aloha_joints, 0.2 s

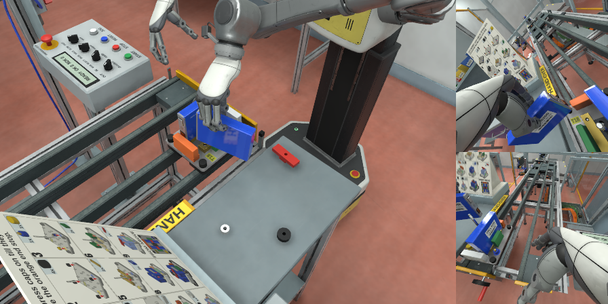R joints 44 65 -22 105 -97 82 -127, 564 -229 172, -26 46 -85, 96 -1 -30, 104, tips 9 -10 133, 25 112 135, 7 113 135, -11 113 131. L joints 118 44 -113 108 77 -72 103, 686 106 205, -5 17 -98, -95 -30 0, 20, tips 15 -30 134, 21 -67 135, 6 -66 135, -12 -65 131. Torso joints 701. Base. Camera 1049 573 815, -41 -48 -78, -77 64 0
[2.058, 0.761, -1.971, 1.890, 1.347, -1.258, 1.802, 0.19, 0.015, -0.030, 0.134, 0.021, -0.067, 0.135, 0.006, -0.066, 0.135, -0.012, -0.065, 0.131, 0.763, 1.136, -0.380, 1.832, -1.685, 1.437, -2.218, 1.00, 0.009, -0.010, 0.133, 0.025, 0.112, 0.135, 0.007, 0.113, 0.135, -0.011, 0.113, 0.131, 0.701, 0.000, 0.000, 0.000]

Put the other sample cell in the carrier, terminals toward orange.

[2.075, 0.690, -1.960, 1.826, 1.452, -1.358, 1.899, 0.05, 0.016, -0.073, 0.113, 0.022, -0.042, 0.124, 0.006, -0.050, 0.127, -0.011, -0.060, 0.130, 0.764, 1.137, -0.379, 1.833, -1.684, 1.438, -2.216, 1.00, 0.009, -0.010, 0.133, 0.025, 0.112, 0.135, 0.007, 0.113, 0.135, -0.011, 0.113, 0.131, 0.701, 0.000, 0.000, 0.000]
